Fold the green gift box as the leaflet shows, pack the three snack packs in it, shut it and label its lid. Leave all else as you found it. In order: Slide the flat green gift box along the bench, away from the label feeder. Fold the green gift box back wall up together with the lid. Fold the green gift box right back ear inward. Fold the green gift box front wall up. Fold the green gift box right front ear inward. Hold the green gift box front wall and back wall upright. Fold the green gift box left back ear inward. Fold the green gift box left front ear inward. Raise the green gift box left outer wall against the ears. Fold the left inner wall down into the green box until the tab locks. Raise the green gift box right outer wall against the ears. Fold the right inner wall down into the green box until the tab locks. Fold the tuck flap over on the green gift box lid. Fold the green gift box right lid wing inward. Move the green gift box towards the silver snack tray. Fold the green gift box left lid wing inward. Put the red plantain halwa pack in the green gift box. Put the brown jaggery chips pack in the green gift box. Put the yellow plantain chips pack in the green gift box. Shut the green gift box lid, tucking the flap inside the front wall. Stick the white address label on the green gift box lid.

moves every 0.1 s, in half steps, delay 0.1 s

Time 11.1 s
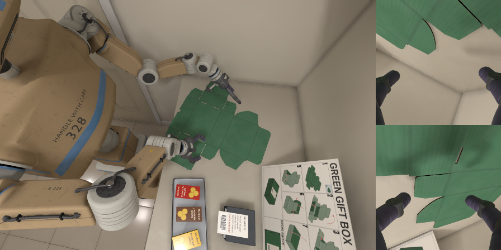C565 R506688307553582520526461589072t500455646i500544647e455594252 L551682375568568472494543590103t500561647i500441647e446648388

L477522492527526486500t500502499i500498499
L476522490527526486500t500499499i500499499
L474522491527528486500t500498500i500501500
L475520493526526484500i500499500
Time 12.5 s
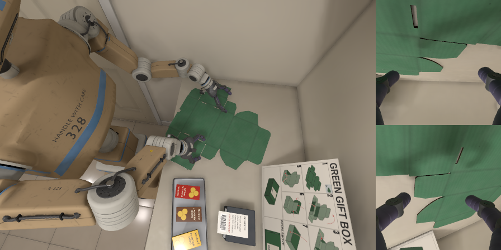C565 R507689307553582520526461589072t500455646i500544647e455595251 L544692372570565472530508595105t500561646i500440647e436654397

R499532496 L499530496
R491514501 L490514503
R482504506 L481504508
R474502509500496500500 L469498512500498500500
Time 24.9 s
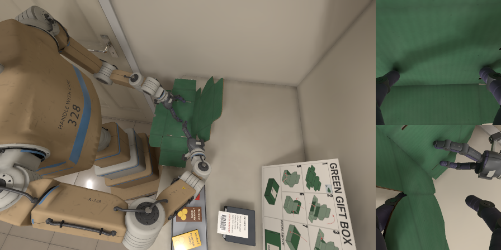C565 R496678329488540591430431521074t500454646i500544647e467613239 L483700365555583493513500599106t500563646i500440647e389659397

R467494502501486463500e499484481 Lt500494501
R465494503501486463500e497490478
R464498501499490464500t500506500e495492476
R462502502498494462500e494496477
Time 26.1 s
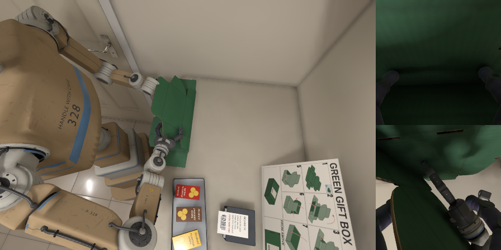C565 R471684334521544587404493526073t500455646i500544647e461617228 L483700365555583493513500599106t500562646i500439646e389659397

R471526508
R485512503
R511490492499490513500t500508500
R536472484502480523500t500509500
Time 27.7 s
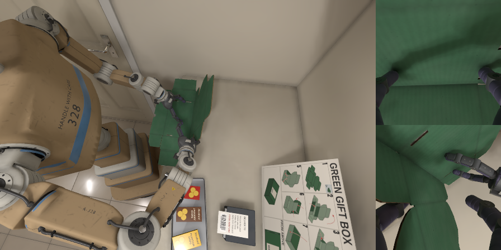C565 R493683329504553585429442540072t500455646i500544647e465610232 L483700365555583493513500599106t500561646i500438646e389659397

R506522481496526525500
R500520468499528526500
R496516453500528524500 Li500503501
R493516449501524522500
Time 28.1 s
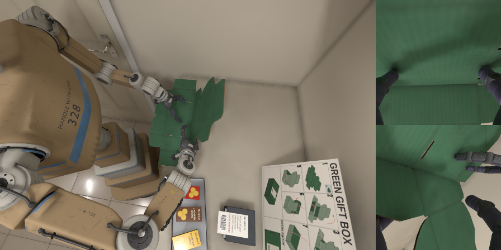C565 R495687325509556582447433552073t500455646i500544647e464613230 L483700365555583493513500599106t500561646i500438646e389659397

R494508467501514512500 Li500503502
hold
R498498501
hold
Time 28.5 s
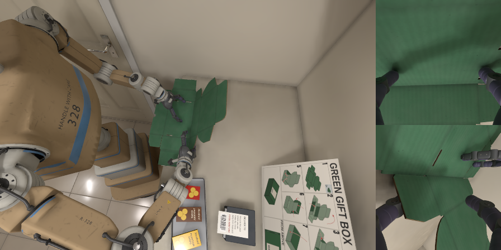C565 R494690318513557581461427557073t500455646i500544647e460614224 L483700365555583492513500599106t500562646i500439647e389659397

hold
Lt500492502
R500498503 Li500503501
R498498504
Li500503501
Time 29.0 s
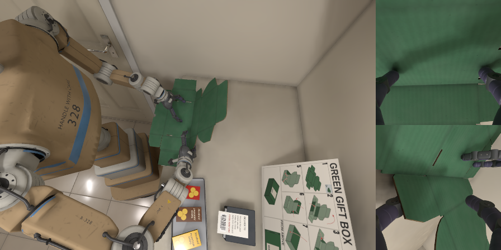C565 R494690318512557581461428557073t500455646i500544647e461614224 L483700365555583493513500599106t500562646i500439647e389659397

hold
R498498501
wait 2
Le513490522
Li500504501e526484540
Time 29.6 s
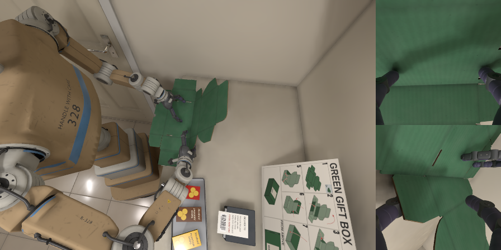C565 R494690319512557581461428557073t500455646i500544647e461614225 L483700365555583493513500599106t500562646i500439647e389659397

Lt500491501e532478546
Le536476543
Le540470543
Le543466540
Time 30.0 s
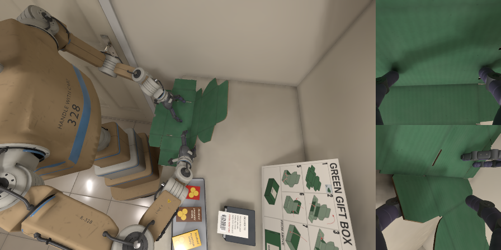C565 R494690319512557581461428557073t500455646i500544647e461614225 L483700365555583493513500599106t500562646i500439646e395655405

R489488505501502504500 L494524502505502514500e544472510
R473472514501506512500 L497522502507502527500i500504502e547480462
R466462524501510519500 L498522501509502537500
R466460534503514522500 L497522500509502540500
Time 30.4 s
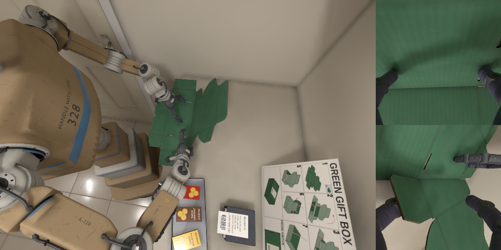C565 R490686320512557581467425558074t500454646i500544647e460613224 L483700365545589495513500599106t500560646i500437646e404650406

R472468547503516525500t500503500 L494524499507502541500i500506503
R483480556503516525500e516502533 L494524499509502540500e569436456
R495492562505516524500t500504499e519510548 L492524499509502533500t500492502i500506503
R509504560503516522500 L488524501507502517500
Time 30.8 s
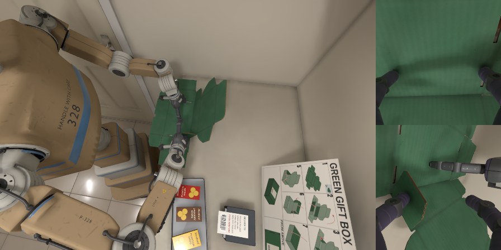C565 R486681330511557581487420558074t500454646i500544647e462612227 L484700365519598497513500599106t500561646i500438646e417640392

R521512557502514520500 L484524502t500492502
R530518550502510513500
R533520536502506506500 Li500506502
R528516519
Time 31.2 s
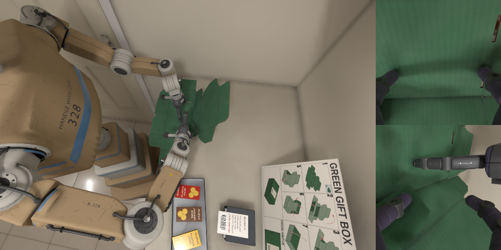C565 R491685341511557581503418557071t500456645i500544647e465616238 L484700365515599498513500599106t500561646i500438647e421636391

R519510509t500500501 Li500507502
R508504504500500500500
R488492494t500499501 Lt500493501
R464476477499500498500
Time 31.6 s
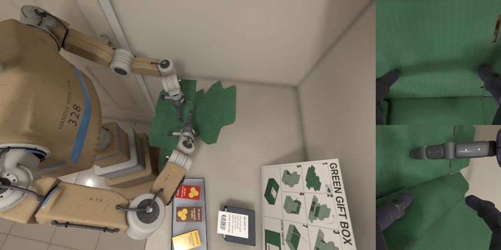C565 R495687343510557581504418557071t500457646i500544647e466618243 L484700365515599498513500599106t500561646i500439647e421636391

R453468462499496491500
R458474451498488484500t500499500
R473484445498484480500e490476451 Li500507502
R489494444497484478500
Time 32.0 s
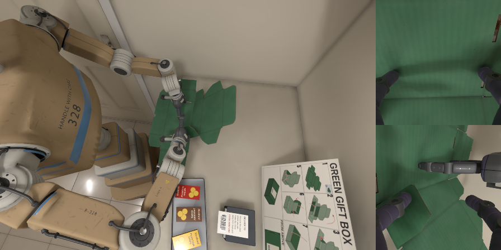C565 R487682334511557581495419558072t500456646i500544647e464614232 L484700365515599498513500599106t500561646i500439646e421636391

R495498452497484478500 L484524502i500507502
R489500461495484472500
R477498475494484467500
R462498485493484466500
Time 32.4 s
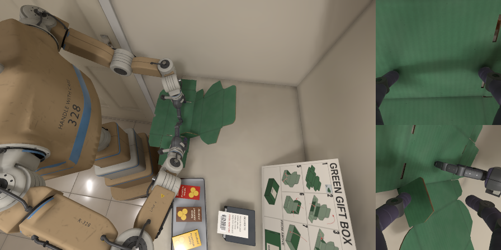C565 R485682325513558581473424559072t500455646i500544647e461611224 L484700365515599498513500599106t500562646i500439646e421636391

R448498493492484469500
R439496497492484469500 Li500507503
R436496499493484466500
R434498500492484464500e491512491
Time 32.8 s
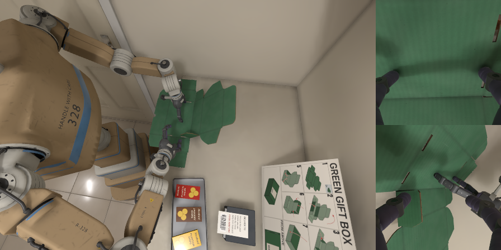C565 R474681323517558579449437558072t500455646i500544647e458611219 L484700365515599498513500599106t500561646i500439646e421636391

R441498503493484466500
R452498505493484466500 Li500508502
R463498504493484466500
R471500504491482467500
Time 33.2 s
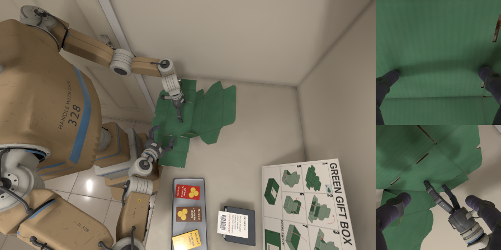C565 R463681323523558578428456554072t500455646i500544647e456615218 L484700365515599497513500599106t500562646i500439647e421636391

R476500505491482467500
R479502505491484467500
R481504504491484467500
R485504503490482465500 Lt500492501
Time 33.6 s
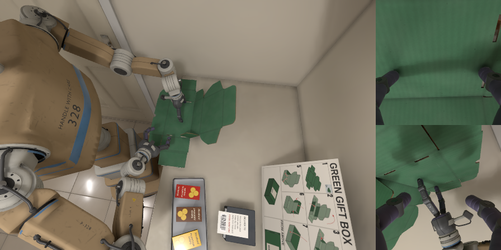C565 R459682323527557578414478546072t500455646i500544647e455619218 L484700365515599498513500599106t500562646i500439646e421636391

R488506504491484467500
R485508503491484467500e494522512
R485510503490484465500
R485512503490482465500
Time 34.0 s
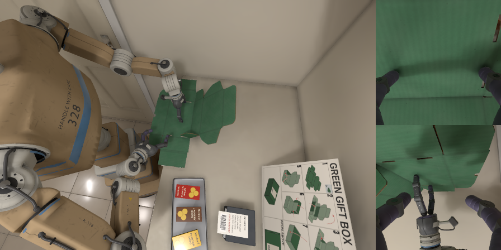C565 R456684324531555578407503535072t500455646i500544647e453623220 L484700364515599497513500599106t500562646i500439646e421636391

R482514503491484467500
R481514504491484467500
R479516505491484467500
R477518506491484467500
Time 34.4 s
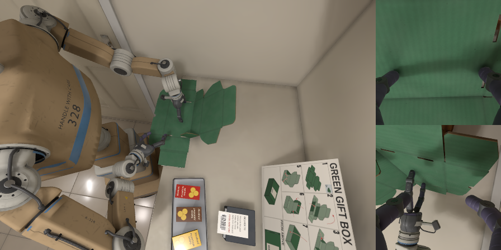C565 R453687324535552578407528523072t500455646i500544647e450629221 L484700364515599497513500599106t500562646i500439646e421636391

R467528509491486467500
R453540516491490467500 Li500508503
R461550528495494472500 Lt500491502
R485554538498498480500
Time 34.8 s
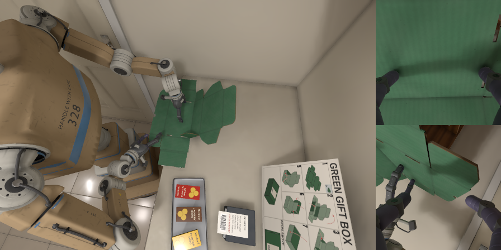C565 R446694327539548578414550512072t500455646i500544647e444640225 L484700365515599497513501599106t500562646i500439647e421636391

R512544538497500490500e498524548
R535522529498500497500e520498532
R539506517e525488514
R522500507 Lt500492501
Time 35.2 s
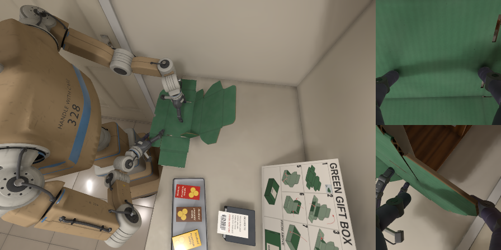C565 R450702334542546578418556511072t500455646i500544647e442646235 L484700365515599498513500599106t500561646i500439647e421635391

hold
hold
R501476502501500502500
R505452504502500506500 Li500509502
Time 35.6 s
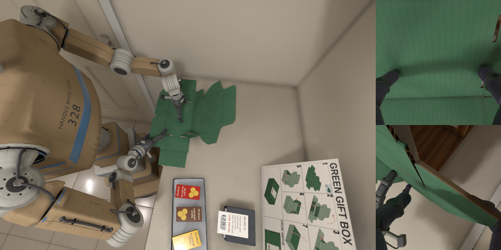C565 R452702334542546578418556511072t500455646i500544647e443645235 L484700365515599497513500599106t500561646i500439647e421636391

R512438504501500512500
R522434504502500516500 Lt500492501
R538438502503500518500i500497500
R553448502504500519500i500494500e552424483
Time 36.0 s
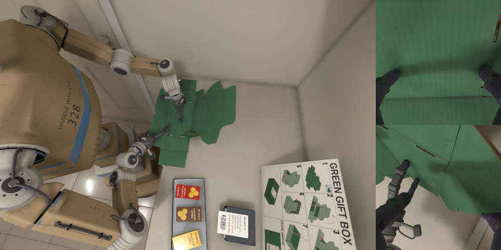C565 R455690334538549578413549511077t500455646i500550647e449638231 L484700365515599498513500599106t500561646i500439646e421636391

R564462501504500519500i500492500e548424488
R568480498503500518500i500489500e537436493
R569496497502500516500i500487500
R566510497502502516500i500486500
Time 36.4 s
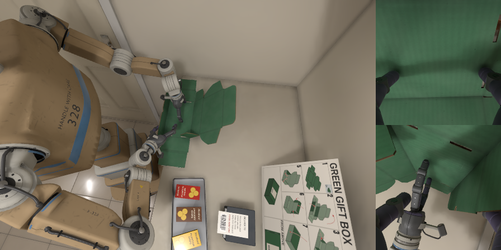C565 R468684334531552580408537512079t500455646i500551646e457624228 L484700364515599497513500599106t500562646i500439646e421636391

R555518498502502513500i500486500
R542520500501502509500i500486500
R524512500501502504500i500487500
R507502500
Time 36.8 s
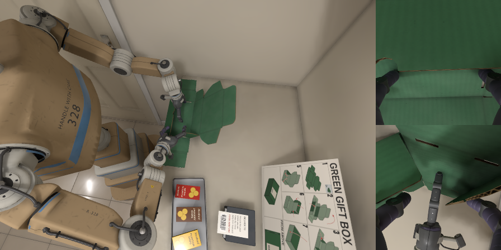C565 R477688334526553580405528513073t500455646i500545646e460621229 L484700364515599498513500599106t500561646i500439646e421636391

R477486502497500492500
R448474503497500485500i500491500
R429478504496500481500
R427490505499500481500i500498500e481538504
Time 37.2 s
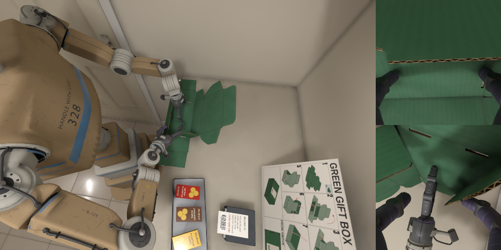C565 R471685334530553580407534512065t500455646i500537646e459621228 L484700365515599498513500599106t500561646i500439646e421636391

R435506505498500484500i500500501
R446516504499502488500i500502501
R461512501501506502500i500505500
R472506495503512515500i500506500
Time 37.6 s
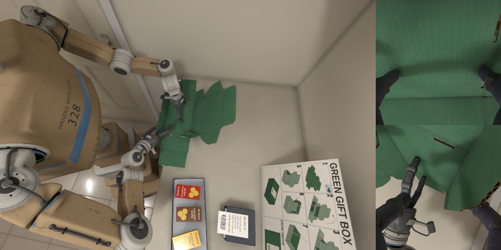C565 R459686334535551579410543512066t500455646i500538647e454630229 L484700365515599498513500599106t500561646i500439646e421636391

R482498488506516525500i500506500
R484492482505518531500i500504500
R487488478506518533500
R490486475506518533500
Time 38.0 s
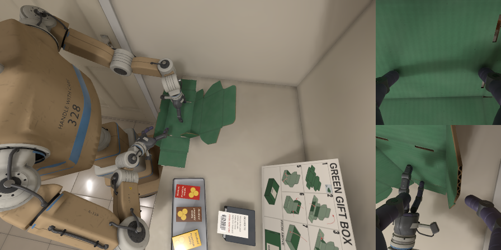C565 R455686331534554577406524524072t500455646i500544647e452632227 L484700365515599498513500599106t500561646i500439646e421636391

R490486473506518533500
R489486471507518534500
R489486471507518534500e506466474
R490488475506518533500
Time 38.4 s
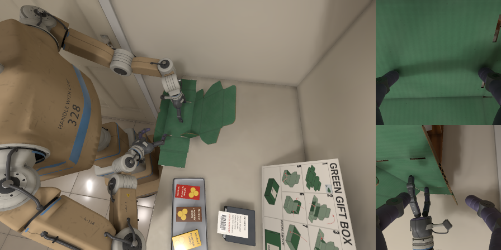C565 R453683325531559575407500538072t500455646i500544647e452627221 L484700364515599498513500599106t500561646i500439646e421636391

R490490480506518533500 Lt500492502
R490494483504518534500
R488496486504518534500
R487498492506520533500
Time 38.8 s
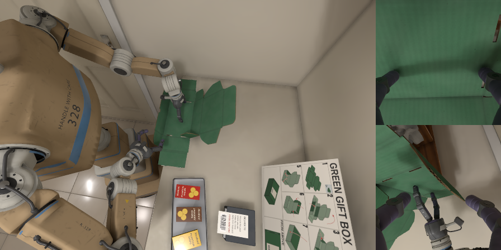C565 R451682320526562574416476549072t500455646i500544647e452621217 L484700364515599498513500599106t500562646i500439646e421636391

R485500493506522533500
R485502493504522534500
R485504493503520532500
R484506494505520531500
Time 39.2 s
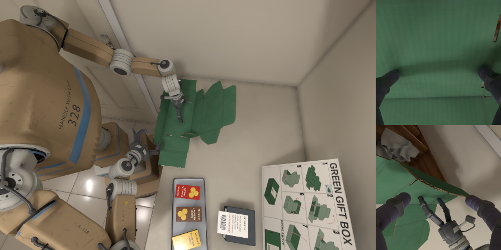C565 R449683318522565573433456560072t500455646i500544647e452619216 L484700364515599498513500599106t500562646i500439646e421636391

R485506496505520531500 Lt500492501i500509503
R488506496505520531500
R492506499504522534500
R493506500504522534500e511488505
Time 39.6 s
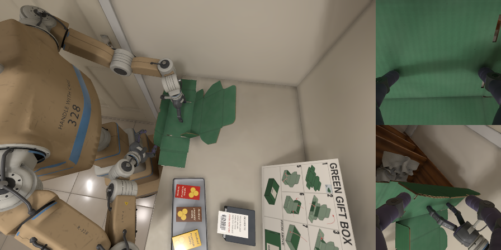C565 R446684317518567572455440567072t500455646i500544647e452619215 L484700365515599498513500599105t500561646i500439647e421636391

R497506502505520531500
R500506503505522531500
R502508503505522531500 Lt500493501
R504508502505522531500
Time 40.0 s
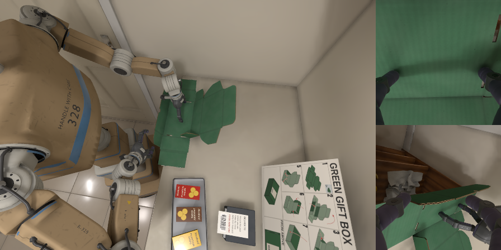C565 R446686317513568572482430569072t500455646i500544647e454617216 L484700365515599498513500599105t500561646i500439647e421636391

R507510503505522531500
R508508504504522529500
R505504504503514518500
R501500502
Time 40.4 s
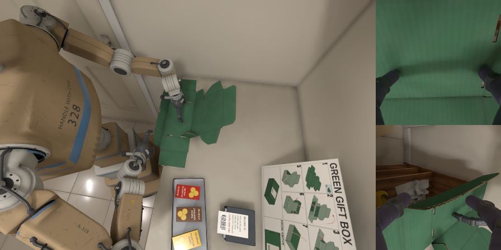C565 R447688318510568572508427568072t500455646i500544647e454617217 L484700364515599497513501599106t500561646i500439647e421636391

Li500509502
hold
R499498506502500499500
R504496527513500498500
R511494546525498497500
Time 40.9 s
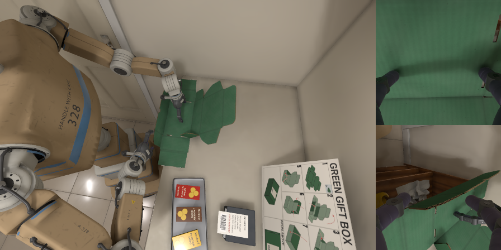C565 R448688318510568573509426567072t500455646i500544647e454618217 L484700364515599498513500599106t500562646i500439646e421636391

R528486539522498497500e505510514
R545476522510500497500
R556472517
R557472521
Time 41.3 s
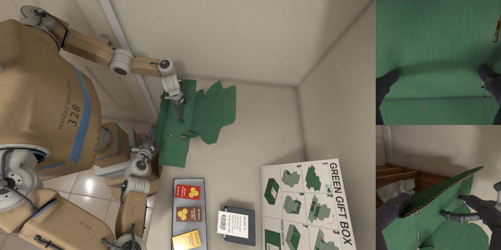C565 R454686325511557581507418557073t500455646i500544647e455619219 L484700364515599498513500599106t500562646i500439646e421636391

R552480534
R541490547t500502499
R526498557 Lt500493502
R512504565e524510561
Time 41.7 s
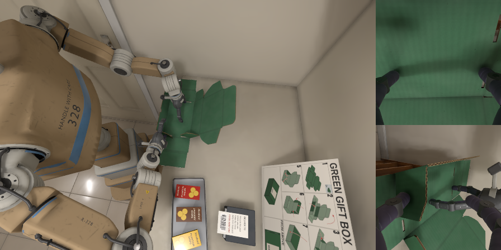C565 R464682332511557581507418557073t500454646i500544647e460616225 L484700364515599498513500599106t500562646i500439646e421636391

R491514563t500502500e517518562 Li500508503
R476520556
R469518542
R473512524
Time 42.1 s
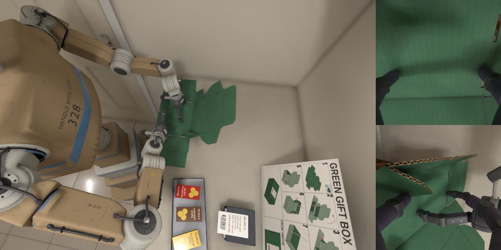C565 R464685344510557581507418557072t500456646i500544647e463620237 L484700365515599498513500599105t500561647i500439647e421636391

R483506510 Lt500494501
R496498501t500500501
R516486481t500499501
R533476460
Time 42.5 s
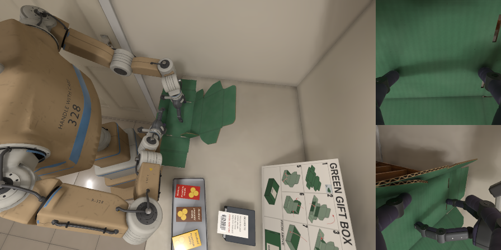C565 R461687347511557581507418557071t500456646i500544647e463623240 L484700364515599498513500599105t500561647i500439647e421636391

R527476444
R509482437
R490488441e485480444
R478494449499498498500t500499500i500501500e485484454 Lt500495500i500509502
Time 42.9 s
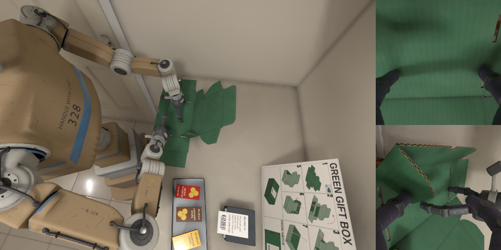C565 R466682337511557581507418557072t500455647i500544647e461617229 L484700365515599498513500599105t500561646i500439647e421636391

R478496462496492491500
R485496472492484481500t500498500i500502500
R490496480487480475500 Lt500494501i500508502
R493496483484478474500t500498500i500502500
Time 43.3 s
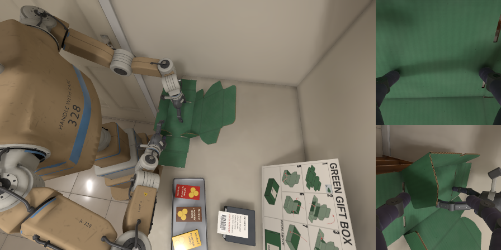C565 R462682327510559580498420559074t500454647i500545647e459614221 L484700364515599497513501599106t500562646i500440646e421636391

R494496487484476474500
R495496489486476473500t500496500i500504500
R499498488487476475500
R504500488487472475500t500495499i500505499 Lt500493502
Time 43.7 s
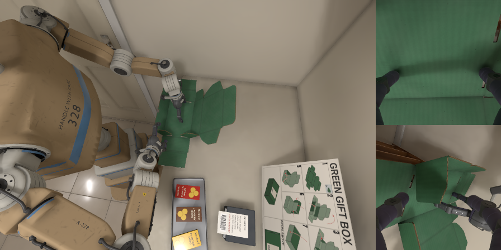C565 R461681324509565575473429565079t500452647i500547647e460610221 L484700364515599497513501599106t500562645i500439646e421636391

R511500487490470475500
R520500486491470477500t500495500i500505500
R526504484489470478500t500497500e510472507 Li500507503
R528504485488470477500t500497500i500504500
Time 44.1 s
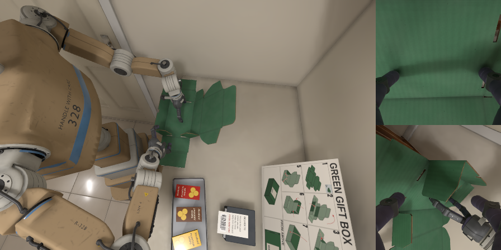C565 R464682320506570572448441562089t500446646i500552646e461606221 L484700364515599498513500599106t500562646i500439646e421636391

R530506486488470477500t500497500i500503500
R532508487489470478500t500495500i500505500
R527508490489472478500
R523506494489470478500t500496500i500504500
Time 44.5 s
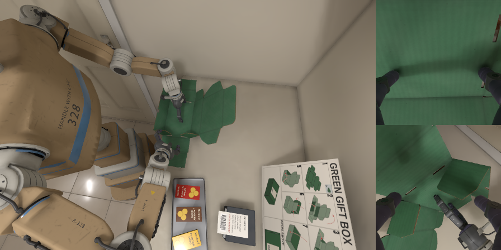C565 R470684317503574567426456551099t500442646i500557647e463601223 L484700364515599498513500599106t500561646i500439647e421636391

R516506498489470478500t500496500i500504500
R513506501489472481500t500496500i500505500
R510508503487474482500t500496500i500505500
R508508504487474482500t500496500i500505500
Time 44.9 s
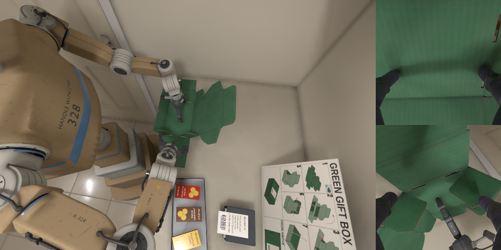C565 R474686316500579562411472537109t500436646i500563647e466599227 L484700364515599498513500599106t500561646i500439647e421636391

R506510505488474484500t500496500i500504500
R507510507487474485500t500496500i500504500
R507510510486472483500t500496500i500504500e516482547
R505510514488474484500t500496500i500504500e515484548
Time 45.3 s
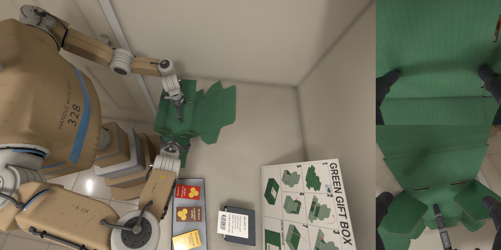C565 R476689317499584554403486520121t500431646i500569647e468597234 L484700364515599498513500599105t500561646i500439647e421636391

R503512515488474484500t500496500i500504500e509498537 Lt500494501i500508502
R502510513488476484500e505510528
R500506510492484489500
R499500506
